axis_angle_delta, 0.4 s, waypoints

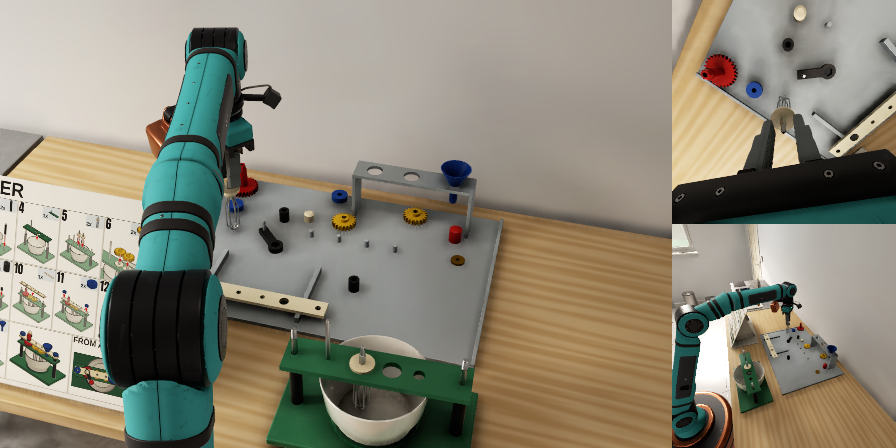R 805 273 985, 0 0 -100, -58 -82 0, 24. Base. Camera -219 -282 1801, 74 26 -62, 33 -94 0

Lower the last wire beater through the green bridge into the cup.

position: 0.0 0.0 -1.1; rotation: 0.85 0.51 0.12 0.5; gripper: 0.0
base: 0.0 0.0 0.0
